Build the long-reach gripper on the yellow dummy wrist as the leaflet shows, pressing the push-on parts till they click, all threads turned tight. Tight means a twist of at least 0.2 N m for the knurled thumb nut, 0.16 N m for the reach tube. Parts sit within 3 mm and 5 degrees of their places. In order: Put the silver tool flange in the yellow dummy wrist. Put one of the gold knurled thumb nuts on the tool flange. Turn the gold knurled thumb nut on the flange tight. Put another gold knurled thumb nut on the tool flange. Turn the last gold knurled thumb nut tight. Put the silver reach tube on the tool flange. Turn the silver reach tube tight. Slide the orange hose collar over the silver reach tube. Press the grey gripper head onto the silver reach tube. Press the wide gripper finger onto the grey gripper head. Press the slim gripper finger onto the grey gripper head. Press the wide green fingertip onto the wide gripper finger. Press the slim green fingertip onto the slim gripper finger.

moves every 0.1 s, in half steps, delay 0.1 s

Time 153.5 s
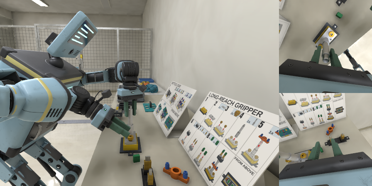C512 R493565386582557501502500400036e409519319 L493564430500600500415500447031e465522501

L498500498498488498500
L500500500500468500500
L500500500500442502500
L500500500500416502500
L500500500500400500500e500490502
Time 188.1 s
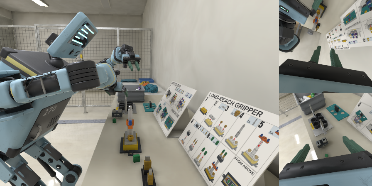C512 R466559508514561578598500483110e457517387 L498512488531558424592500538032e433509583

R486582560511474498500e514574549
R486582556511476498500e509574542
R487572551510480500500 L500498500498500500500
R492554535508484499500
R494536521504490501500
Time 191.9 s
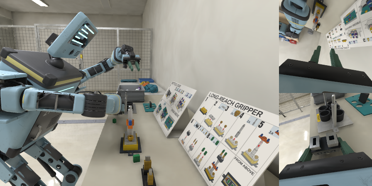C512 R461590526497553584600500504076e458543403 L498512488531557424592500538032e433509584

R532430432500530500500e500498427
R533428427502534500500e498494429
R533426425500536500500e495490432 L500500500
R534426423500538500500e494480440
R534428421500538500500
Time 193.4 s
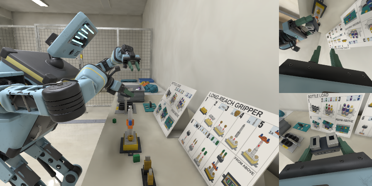C512 R488545463568553551560500420076e450528358 L498512488531557424592500538032e433509583

R527478415498536500500
R524490421498536500500
R523502427500536502500e487480483
R519510434500536502500e490480488
R516510442500532500500e493492491
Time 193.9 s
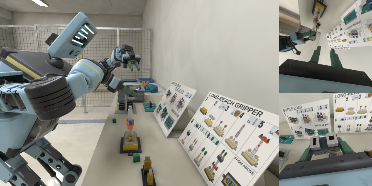C512 R496540439582553522526500403076e445522350 L498512488531557424592500538032e433509583

R512510455500524500500
R507506471498516500500
R502502486
R500500498500502500500
hold
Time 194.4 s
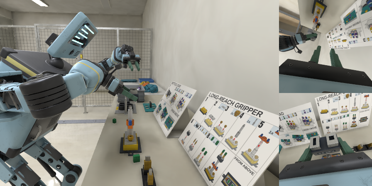C512 R499542431584553508510499401076e445522349 L498512488531557424592500538032e433509583

R500500500
hold
R492500501
R486502502
R482506501500502498500
R482510501
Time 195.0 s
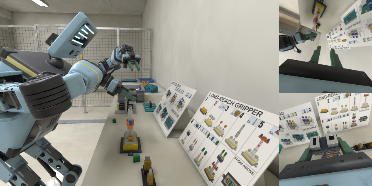C512 R497543431585553508510500400076e445523349 L498512488531557424592500538032e433509583

R487512502
R496510501
R500508500498500500500
R500508500
R500508502
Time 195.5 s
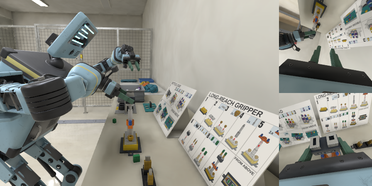C512 R495546431585552507509499400076e445524349 L498512488531557424592500538032e433509583

R500508500
R500504500
hold
R500500500
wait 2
R500506500
R500512500
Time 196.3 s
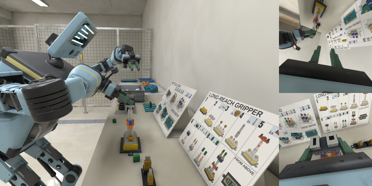C512 R495547431585552507509499400076e445525349 L498512488531557424592500538032e433509583

R502518500
R504524501e500508498
R504524501e500508498
R506526501e500506498
Re502508502
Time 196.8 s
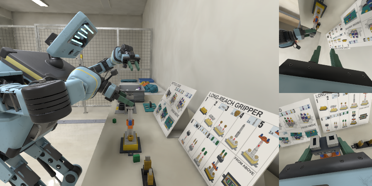C512 R495549431586551508509499400076e445526349 L497512488531557424592500538032e433509583

hold
R504512501
R502508500
R500502500
R500496500
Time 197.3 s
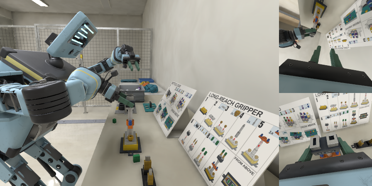C512 R495550431585551507509499400076e445526349 L498512488531557424592500538032e433509584

hold
hold
R500498500
R500500500500500498520
hold
R500502500500500500500
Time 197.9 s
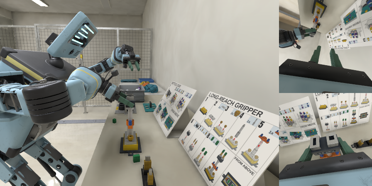C512 R495550431585552507509499400078e445526349 L498512488531557424592500538032e433509584

hold
hold
R492496501
R484490499
R472482499
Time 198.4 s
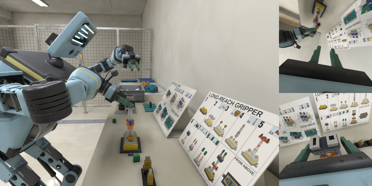C512 R494549431585552508509499400096e445526349 L498512488531557424592500538032e433509584

R460476497
R454472496
R456472496e496474499 Le500502500
R468480499
R480488501
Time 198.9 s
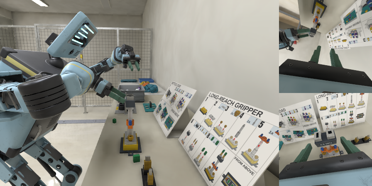C512 R483543430585552508509499400096e444521349 L498512488531557424592500538032e433509583

R490494500
hold
hold
hold
R506492491500500500497
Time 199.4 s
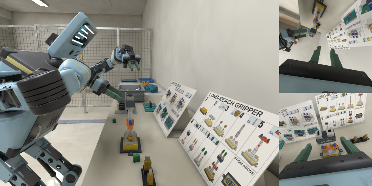C512 R481542430585552507509499400096e444520349 L498512488531557424592500538032e433509583

R509480481500500502487
R518462465502500502500
R527450452502500502490
R533454439
R536468433500502502491e454498449
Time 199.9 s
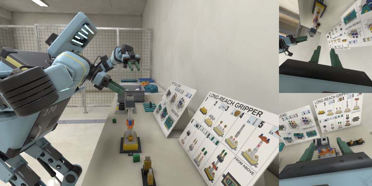C512 R486533422584553507509500400073e439518342 L498512488531557424592500538032e433509583

R539496428500502502500e452512449
R539522426499500504492
R542544424501500504500
R539554426502500502495
R537564429500502502500
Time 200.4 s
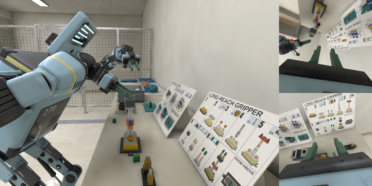C512 R497537402582556507508500400051e426524329 L498512488531557424592500538032e433509584

R533570437500502502500
R529580448500500502500e465530478
R524588455500500502500
R519592461
R518594465
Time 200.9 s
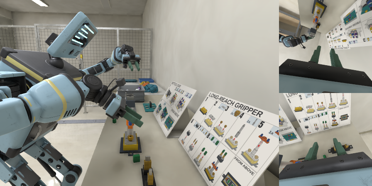C512 R505558388581558506508500400051e416533322 L498512488531557424592500538032e433509584

R518590469500500502500
R515580472
R510558477e490514496
R507536485
R503516494
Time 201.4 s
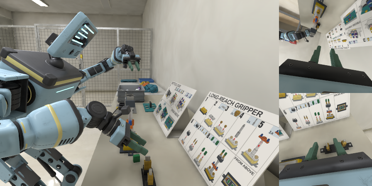C512 R509578381581559507508500400051e412542320 L498512488531557424592500538032e433509583

hold
hold
hold
R502506500
R504514503500500500495
R506528503
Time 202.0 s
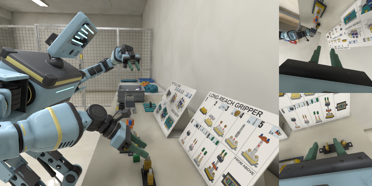C512 R510581381581559507508500400046e412543320 L498512488531557424592500538032e433509583

R510540504500498500492
R511546504
R512548502500500500494
R512542502
R510534500
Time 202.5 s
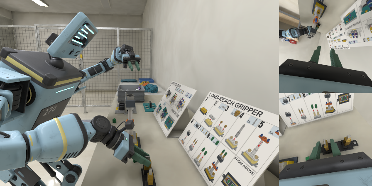C512 R513592381581559507508500400032e414548322 L498512488531557424592500538032e433509583

R506522501
R502512498
hold
R500500500
R500500500498500500469e504492501
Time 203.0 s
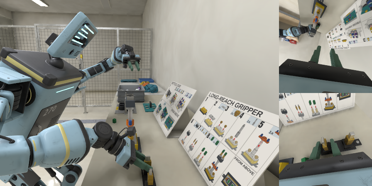C512 R513595381581559507509500400032e415550323 L498512488531557424592500538032e433509583

hold
hold
hold
R500500500
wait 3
R500492500
R500482500
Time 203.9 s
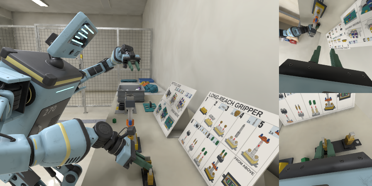C512 R513595381581559507509500400011e415549323 L498512488531557424592500538032e433509583

R500466502
R499452506
R494438513
R488426524
R483416538502500500500e515466505
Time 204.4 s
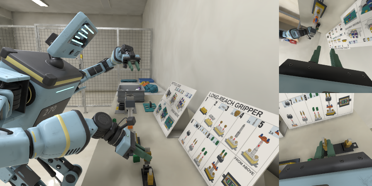C512 R513585383581559507509500400011e415545322 L498512488531557424592500538032e433509583

R479410549e525460510
R477406553
R474406554
R474404554
R476404555e538452527
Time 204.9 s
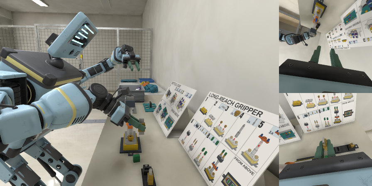C512 R507561395581559507509500400011e421536325 L498512488531557424592500538032e433509583

R476404555e539448531
R476406557e541446535
R473412560e540446541
R471420564
R467438573
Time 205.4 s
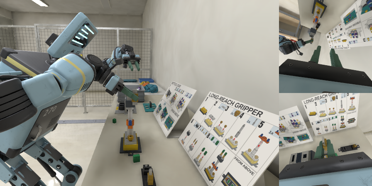C512 R500536409581559507509500400011e432523334 L498512488531557424592500538032e433509583

R465458585
R463474595e548458575
R461488599e545460581
R466502592
R472514580
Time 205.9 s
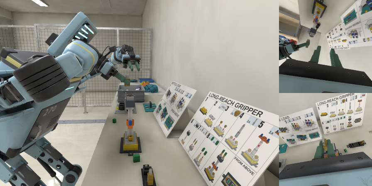C512 R490526432581558507508500400011e444511353 L498512488531557424592500538032e433509583

R484520556
R492518535
R497512516502498502500
hold
R500500500500500500500
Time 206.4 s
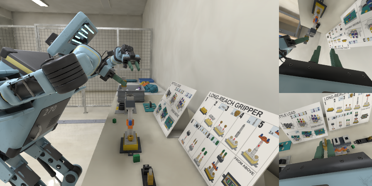C512 R485529446581559507509500400011e450510365 L498512488531557424592500538032e433509583

hold
hold
R508500491
R516500480
R526502466498500500500
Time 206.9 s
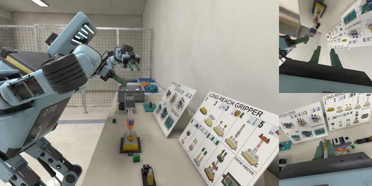C512 R486529445581559507509500400011e450510365 L498512488531557424592500538032e433509583

R533504459
R531508463498500500500
R523512473
R513512486498500498500
R503512494e497500495
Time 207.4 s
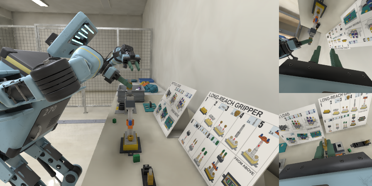C512 R493531437581559506509498400011e447514357 L498512488531557424592500538032e433509583

R500510500
R500508502
R500510500
R500508500
R500506500
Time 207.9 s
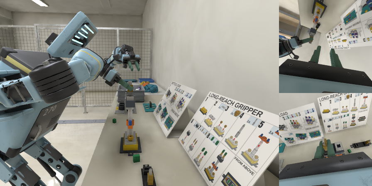C512 R494534436581558506509498400011e447515356 L498512488531557424592500538032e433509584

hold
hold
hold
R500506500
R502512500
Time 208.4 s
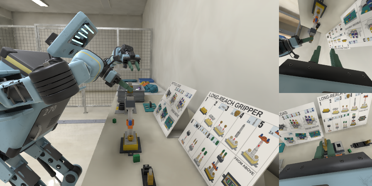C512 R494535436581558506509498400011e447515356 L498512488531557424592500538032e433509584

R504520501
R506522499
R506524499
R508528499
R508528499
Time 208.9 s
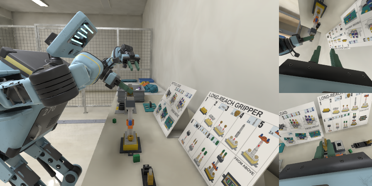C512 R494537436582557506509498400012e447517356 L497512488531557424592500538032e433509584

hold
R507524497
R505518497
R503512496
R501504496
R498498498
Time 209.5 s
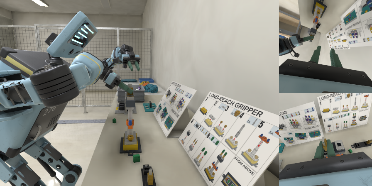C512 R494537436582557506509498400012e447517356 L498512488531557424592500538032e433509584

R496494497
R496494497500500502500
hold
R496494499
hold
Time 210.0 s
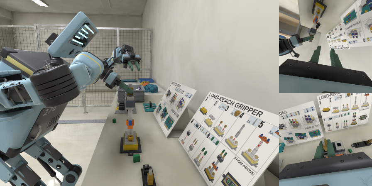C512 R494537436581558506509499400012e447517355 L498512488531557424592500538032e433509584

hold
R496498499
R498500500500500500514
hold
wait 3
R494496499
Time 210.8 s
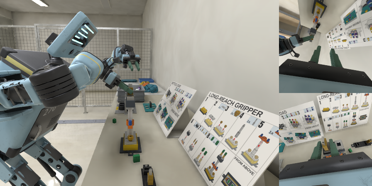C512 R494537436581558507509499400026e447517355 L498512488531557424592500538032e433509584

R486490500
R476482500
R468476499
R464474498e492476497
R464476498e492474501
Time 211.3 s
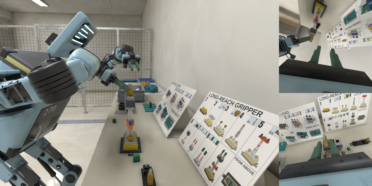C512 R488533436581558507509499400026e447515355 L498512488531557424592500538032e433509584

R474480498
R484488499
R492494499
hold
hold
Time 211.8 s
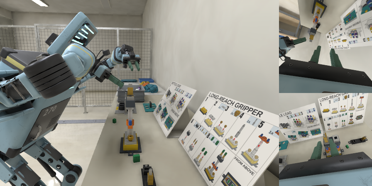C512 R483529435581558506509499400026e445510355 L498512488531557424592500538032e433509583

hold
R504500489
R509500471500500502507
R518500444
R524502421500500500508
R528506405e441528417
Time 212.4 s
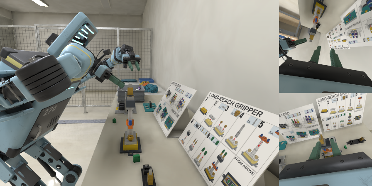C512 R486529427581559506509499400038e440514345 L498512488531557424592500538032e433509583

R531512402500500500504
R530528406
R529546412502502500503
R528562418
R528572422500500500503e437542453
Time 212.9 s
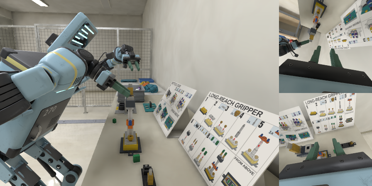C512 R493535404581559506508499400046e426523329 L498512488531557424592500538032e433509583

R527576424
R528576422500502498504
R528576422
R527576424500500500500
R529576426
